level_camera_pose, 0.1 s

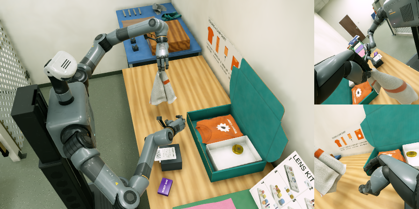R 21 1048 974, -26 53 81, 96 2 29, 45, tips 17 16 124, 26 77 125, 6 78 125, -15 78 121. L -29 844 1184, 3 99 -17, -4 17 98, 0, tips 18 -43 121, 25 -59 125, 6 -57 124, -13 -52 121. Base. Camera 1214, -4 69 72, 100 6 0
R505762493474553581596502529045t500500500i500500500m500500500r500500500 L493711546503599483496517598000t500500500i500500500m500500500r500500500 B500500500

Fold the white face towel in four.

R505762493474553581596501529045t500499500 L493711546513598484496517598000t502477488i499518493m500507496
